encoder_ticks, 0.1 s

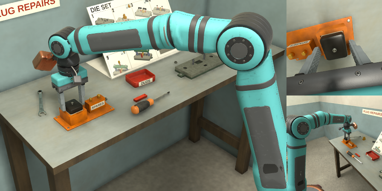R joints -33 15 92 0 74 25, 680 397 67, 0 1 -100, -14 99 1, 64. Base. Camera -375 789 801, 71 -46 -54, -54 -84 0
1677,2213,3091,2052,2885,2329,64,0,0,2048

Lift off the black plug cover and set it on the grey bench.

1676,2214,3095,2052,2881,2329,64,0,0,2048
